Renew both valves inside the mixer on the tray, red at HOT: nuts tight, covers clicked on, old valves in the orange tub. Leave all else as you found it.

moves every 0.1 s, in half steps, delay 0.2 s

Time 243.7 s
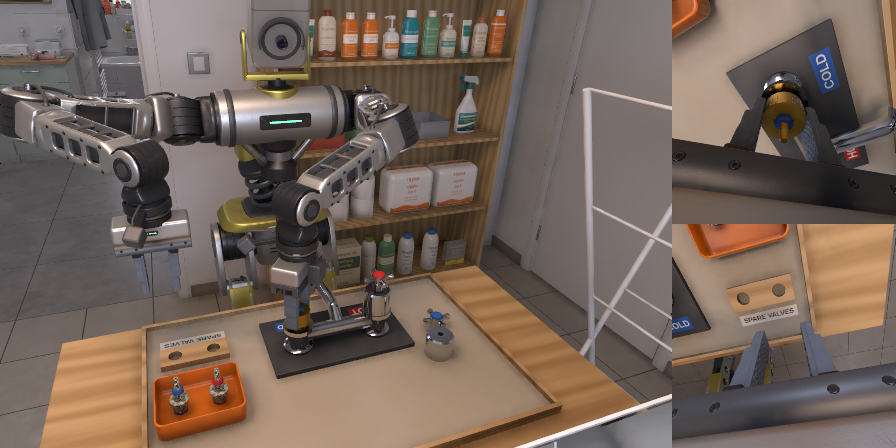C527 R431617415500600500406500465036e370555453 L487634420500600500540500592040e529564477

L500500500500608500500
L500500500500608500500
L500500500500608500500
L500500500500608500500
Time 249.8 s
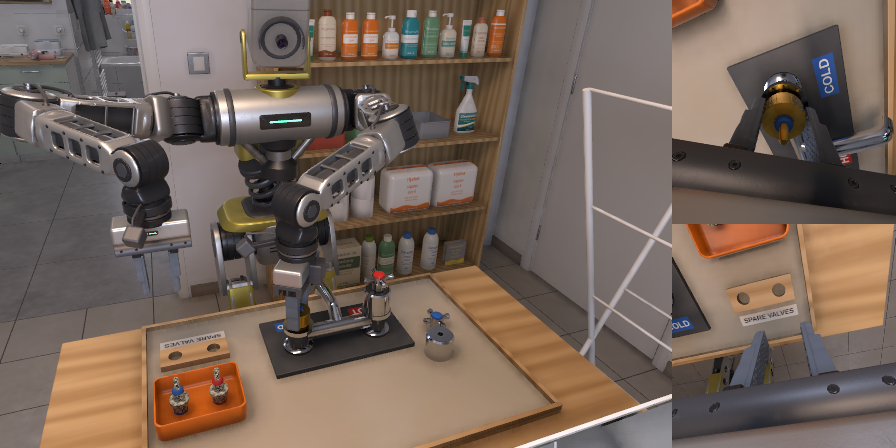C527 R431617415500600500406500465036e370555453 L487634420500600500521500598040e529565477

L500500500500608500500
L500500500500608500500
L500500500500608500500
L500500500500608500500
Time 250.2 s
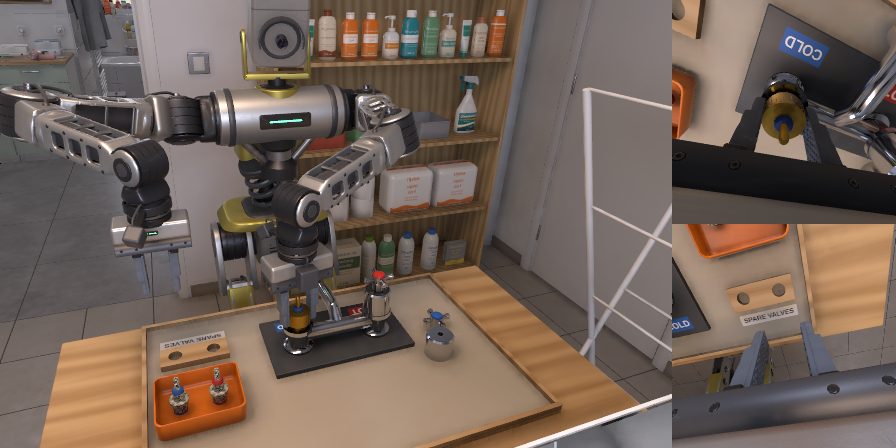C527 R431617415500600500406500465036e370555453 L487634420500600500590500543040e529566477

L500500498500608500500
L500500498500608500500
L500500498500608500500
L498500500500608500500
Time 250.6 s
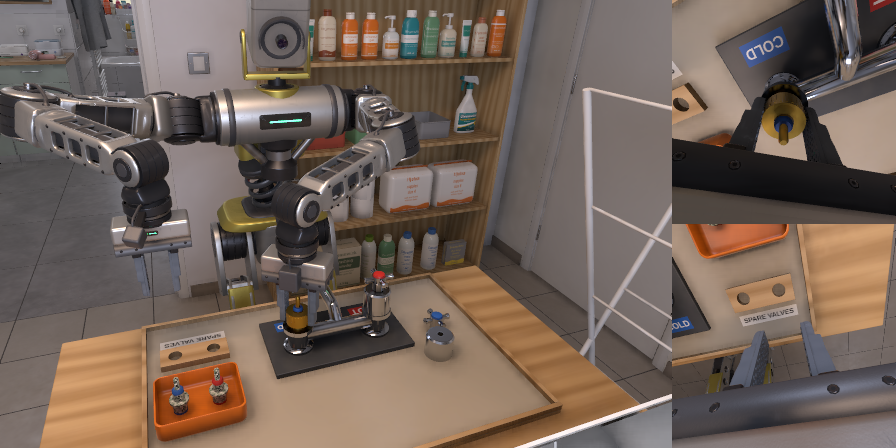C527 R431617415500600500406500465036e370555453 L487635420500600500593500464040e530568477

L498500500500608500500
L498500500500608500500
L498500500500608500500
L498500500500610500500
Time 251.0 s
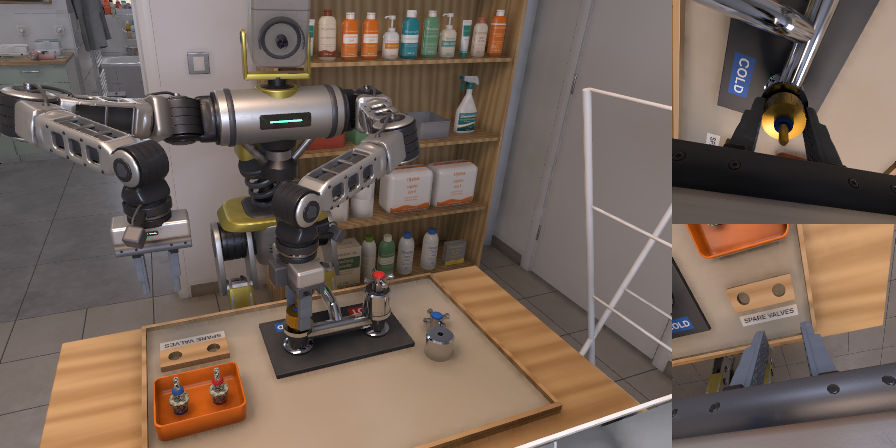C527 R431617415500600500406500465036e370555453 L487635420500600500547500412040e530569477

L498500500500610500500
L498500500500608500500
L498500500500608500500
L500500500500608500500
